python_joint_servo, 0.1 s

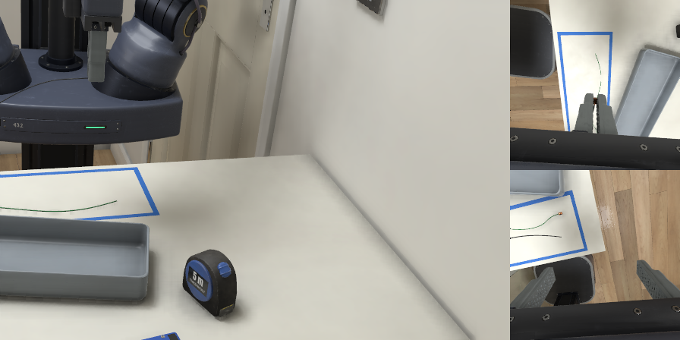R joints 5 19 5 86 -22 76 6, 471 -290 166, 0 0 -100, 0 -100 0, 110. L joints -41 37 -19 70 -7 82 118, 500 33 208, 3 0 -100, 100 4 3, 5. Torso joints 416. Camera 1480 -38 616, -84 27 -48, 23 96 14
right.servo_j([0.081, 0.327, 0.086, 1.508, -0.388, 1.328, 0.099])
right.gripper.move(0.110)
left.servo_j([-0.718, 0.642, -0.338, 1.219, -0.127, 1.430, 2.062])
left.gripper.move(0.005)
torso.move(0.416)

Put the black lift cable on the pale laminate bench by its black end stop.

right.servo_j([0.081, 0.328, 0.086, 1.507, -0.389, 1.328, 0.099])
left.servo_j([-0.763, 0.567, -0.350, 1.447, -0.141, 1.302, 2.124])
left.gripper.move(0.000)
